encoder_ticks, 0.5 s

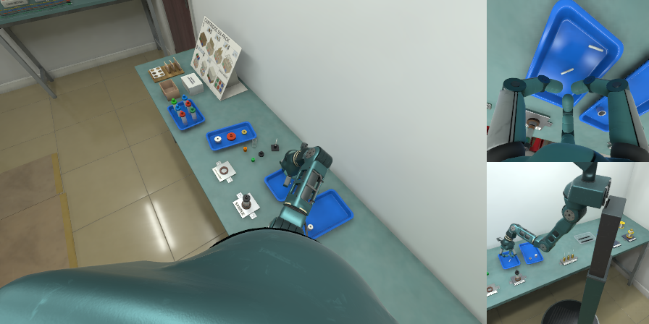R joints 9 24 78 34 -81 121, 551 -15 57, 0 0 -100, -63 -78 0, 15, tips 0 -18 136, 13 7 136, -13 8 136. Torso joints 735. Base. Camera 96 24 817, 51 19 -84, 34 -94 0
2153,2318,2932,2438,1128,3420,15,0,-18,136,13,7,136,-13,8,136,735,0,0,2048

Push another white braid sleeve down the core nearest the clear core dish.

2153,2318,2932,2438,1128,3420,4,0,-11,132,6,3,131,-6,3,131,735,0,0,2048
